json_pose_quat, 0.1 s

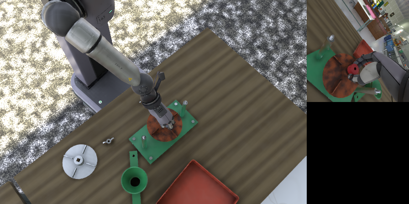R 574 -163 136, -1 1 -100, 100 -9 -1, 28, tips 13 18 104, 20 59 105, 5 59 106, -8 34 52. Base. Camera 766 -439 1139, -25 28 -93, 75 67 0
{"arm": {"position": [0.574, -0.163, 0.136], "rotation": [0.006, -0.739, -0.674, 0.002], "gripper": 0.028, "thumb": [0.013, 0.018, 0.104], "index": [0.020, 0.059, 0.105], "middle": [0.005, 0.059, 0.106], "ring": [-0.008, 0.034, 0.052]}, "base": [0.000, 0.000, 0.000]}

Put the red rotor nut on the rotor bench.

{"arm": {"position": [0.574, -0.162, 0.136], "rotation": [0.002, -0.894, -0.448, 0.001], "gripper": 0.029, "ring": [-0.008, 0.034, 0.054]}}
